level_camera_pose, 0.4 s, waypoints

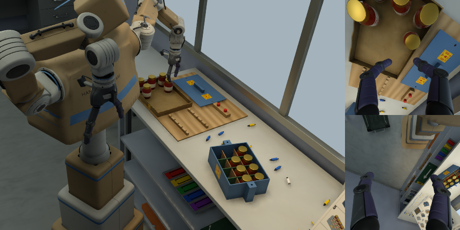R -145 711 887, 0 100 0, 54 0 84, 126, tips 0 -74 146, 0 74 147. L 80 1093 1821, 0 100 -1, 47 1 88, 48, tips 0 33 146, 0 -32 146. Base. Camera 1222, 4 59 80, 100 -7 0
R464678472500600500554500584126t500500500i500500500 L520773705500600499547501588048t500500500i500500500 B500500500

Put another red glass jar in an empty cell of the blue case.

L515773716500600500547500588048 B499500500
